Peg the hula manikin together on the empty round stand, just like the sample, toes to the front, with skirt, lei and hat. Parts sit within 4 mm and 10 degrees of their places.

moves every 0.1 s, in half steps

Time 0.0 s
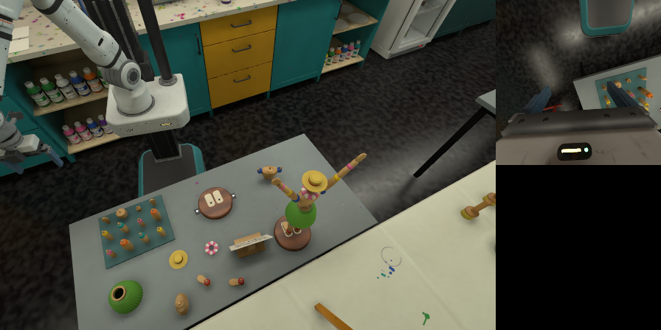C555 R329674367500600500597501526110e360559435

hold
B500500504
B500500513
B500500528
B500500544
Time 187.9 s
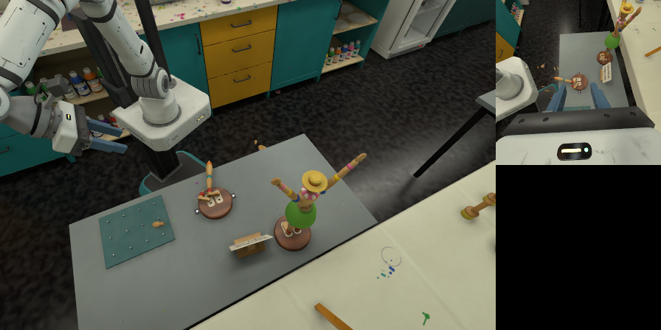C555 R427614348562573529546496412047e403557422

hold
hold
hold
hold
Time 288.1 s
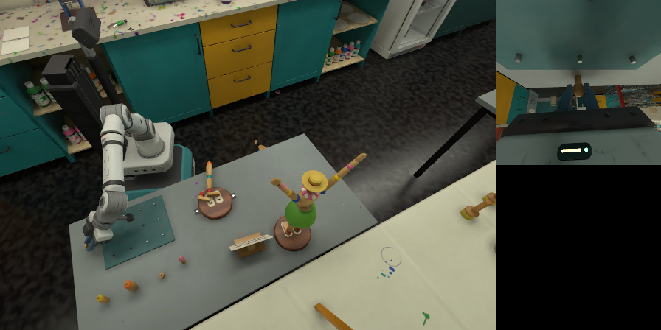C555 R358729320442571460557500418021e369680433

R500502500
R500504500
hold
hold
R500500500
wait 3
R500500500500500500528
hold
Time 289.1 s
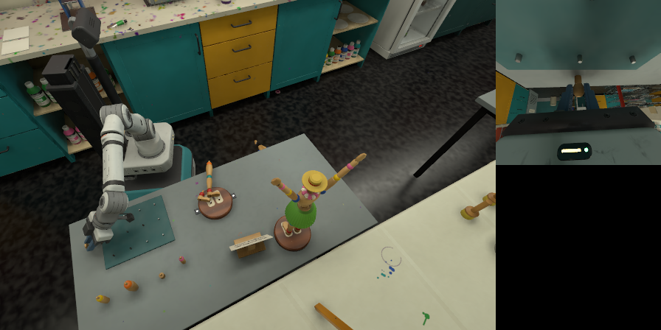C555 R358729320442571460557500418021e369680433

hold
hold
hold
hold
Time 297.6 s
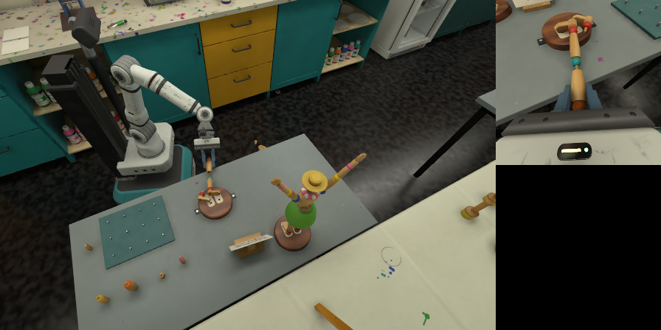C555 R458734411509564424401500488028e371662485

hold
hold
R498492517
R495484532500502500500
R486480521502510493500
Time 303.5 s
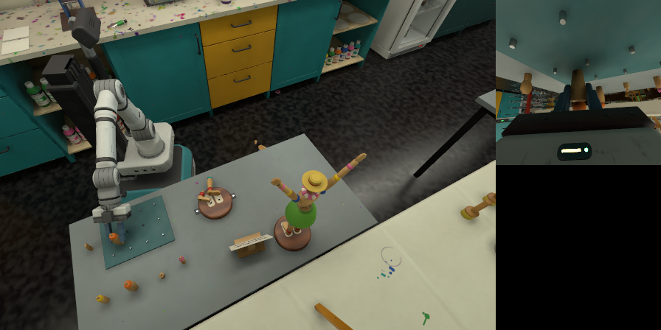C555 R384725323509568427599501513028e361667455

hold
hold
hold
hold
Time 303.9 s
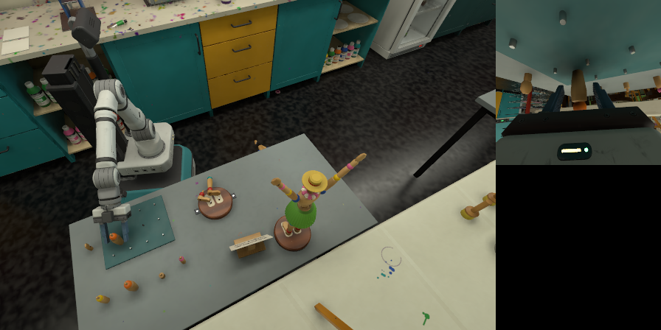C555 R384725323509568427599501513056e361667455

hold
hold
R498484520501500502492
R497468538
R497456548
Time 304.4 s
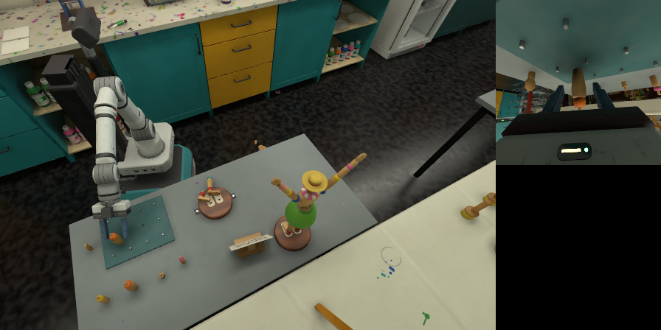C555 R384723326509568427599501513056e360665460

R501460547501496504500
R522470551501484514500
R546484553504472528500
R563496555502462539500
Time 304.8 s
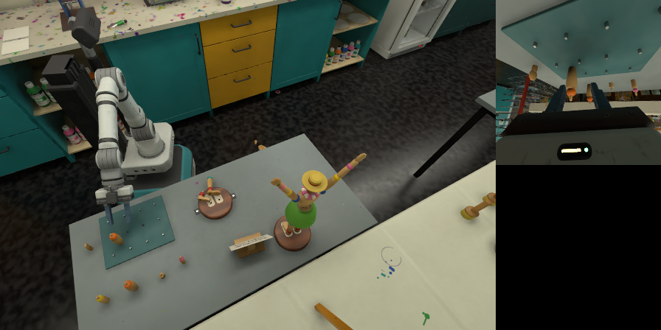C555 R388716338509570429596512524048e360663469

R572502556502454544500
R572502553500450548500
R569504550500450548500
R565504548497450548500
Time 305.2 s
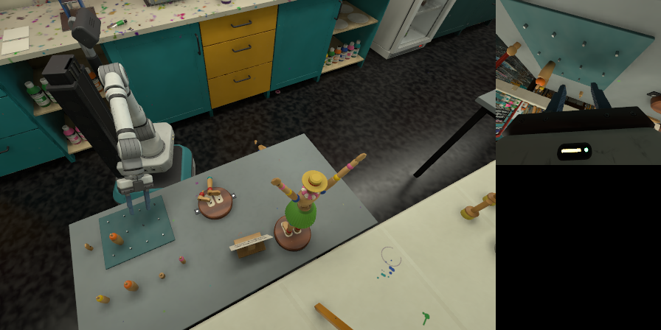C555 R402716349508572432576539551048e362662474

R563502548496450546500
R560500547496450546500
R557500547494450548500
R554500547493450546500
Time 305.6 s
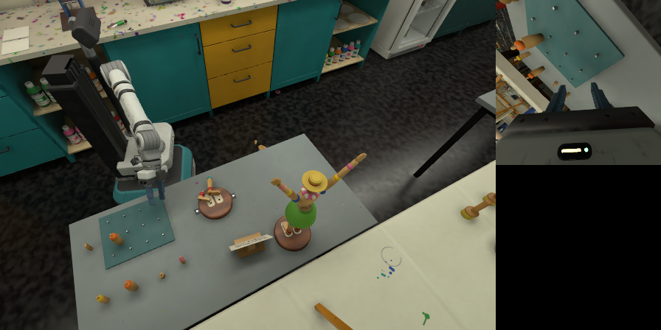C555 R417716360507573432528564572048e363661478

R554500547493450546500
R553500545491450547500
R551502546490450546500
R550502547490450546500
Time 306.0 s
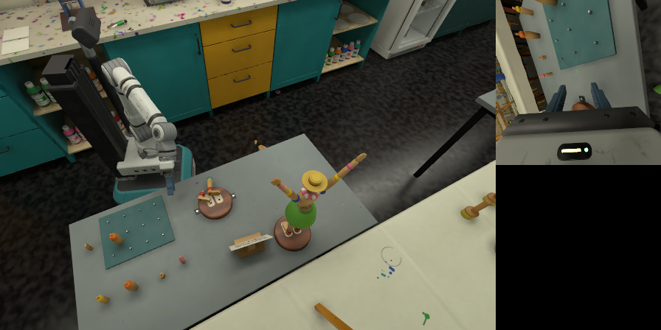C555 R428716370507571430476570568048e363661481

R550502547490452549500
R549502546490452549500
R549504546489452547500
R548504549487452548500
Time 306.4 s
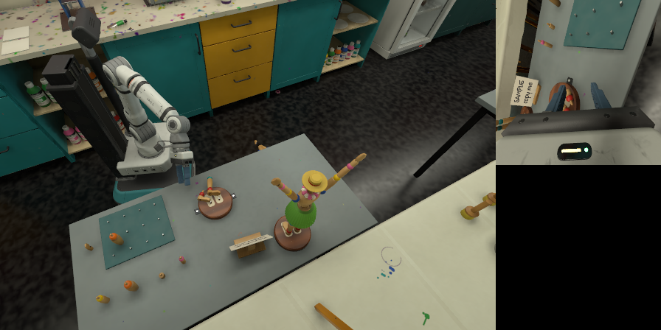C555 R437717379507568427436559549048e364661483

R551506549487454548500
R548510549487454548500
R548514549487454548500
R545514548487456548500
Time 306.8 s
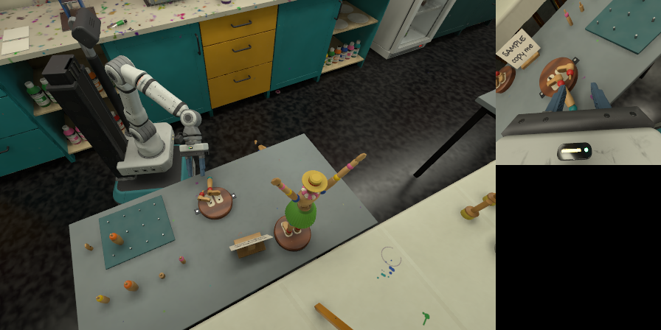C555 R448719390509563423407533516048e367661484

R544518544486460544500
R536522533489470534500
R526522520493480523500
R512514509497488512500
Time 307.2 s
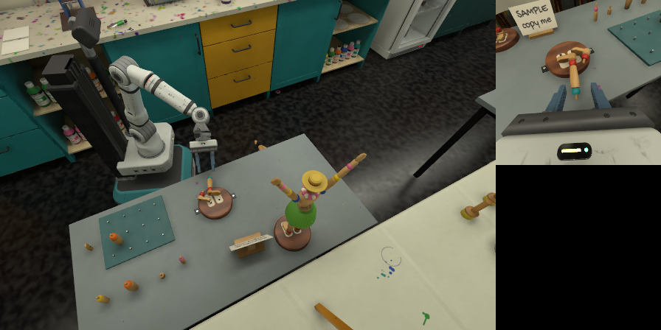C555 R458723399511559420401502487048e371662484

R502506503
R500500500500500500500
hold
R500500497
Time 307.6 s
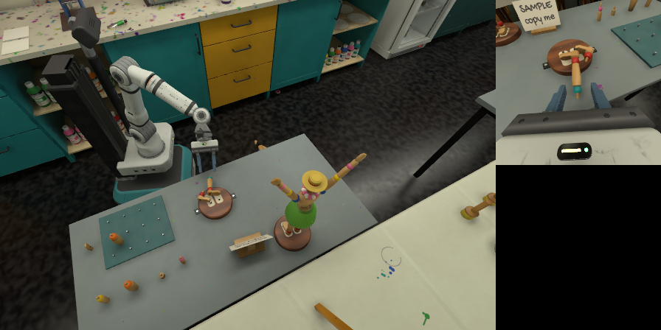C555 R458724399512559420401500485048e371662483

R506508485
R512516470500498500500
R513522465
R508520468
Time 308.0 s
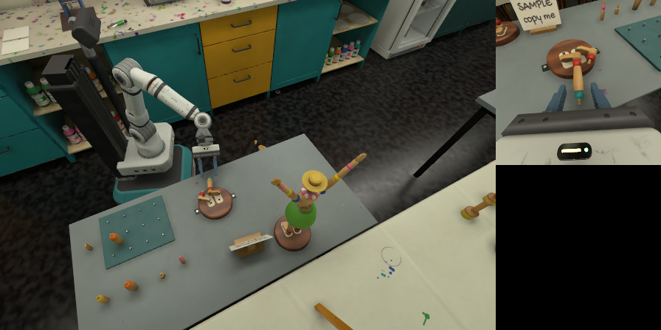C555 R460727394512559420401499485048e375663481

R505520471
R505520474
R503518475
R502516480
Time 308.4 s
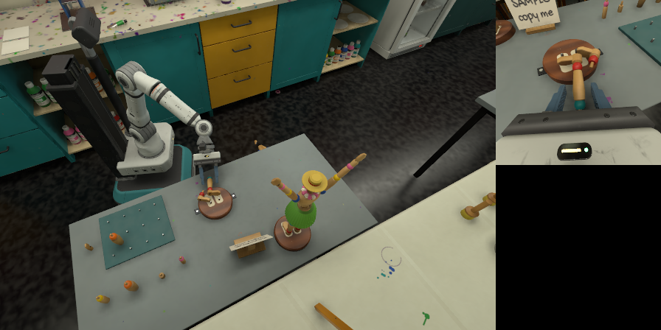C555 R461731388512559420401500485048e378664478

R501508489
hold
hold
hold
R500500503500500500460
